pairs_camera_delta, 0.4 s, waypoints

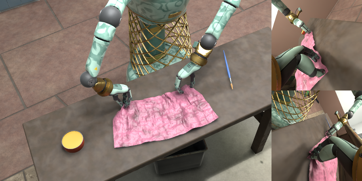R -44 49 1219, 18 75 64, 90 -39 21, 0, tips 13 31 105, 18 41 105, 4 40 105. L 192 -11 1258, 13 77 63, 88 -38 28, 34, tips 11 -14 104, 18 -62 105, 3 -60 105. Camera 1432, -7 -65 -76

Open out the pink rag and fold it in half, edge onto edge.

R: position x=-1 y=+0 z=+0 thumb thumb_x=+6 thumb_y=+37 thumb_z=-22 index index_x=-3 index_y=-24 index_z=-14 middle middle_x=+1 middle_y=-12 middle_z=-8 | L: position x=-6 y=+3 z=+1 rotation rx=+0.1 ry=-0.1 rz=+0.1 grip=-12 thumb thumb_x=+1 thumb_y=-5 thumb_z=+0 index index_x=+0 index_y=+7 index_z=+0 middle middle_x=+0 middle_y=+6 middle_z=+0
